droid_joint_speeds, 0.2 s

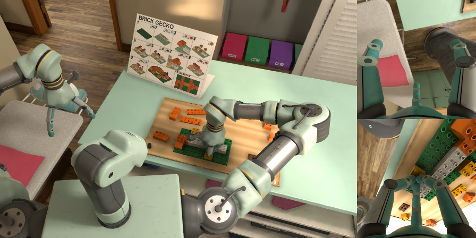R joints 107 58 -121 124 -116 85 -123, 399 -288 58, 0 0 -100, 95 -30 0, 2, tips 0 -10 146, 7 4 147, -7 4 147. L joints 108 45 -89 109 -116 122 -67, 451 218 235, 0 0 -100, 0 -100 0, 142, tips 0 82 147, 71 -41 147, -71 -41 147. Torso joints 371. Base. Camera -209 -106 970, 65 -6 -76, -7 -100 2

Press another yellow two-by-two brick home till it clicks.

[-0.05, -0.03, 0.00, -0.04, -0.01, -0.04, 0.01, 1.00, 0.000, 0.013, 0.000, -0.007, -0.003, 0.004, 0.000, 0.000, 0.000, 0.00, 0.00, 0.00, 0.00, 0.00, 0.00, 0.00, 0.00, 0.000, 0.000, 0.000, 0.000, 0.000, 0.000, 0.000, 0.000, 0.000, 0.000, 0.000, 0.000, 0.00]
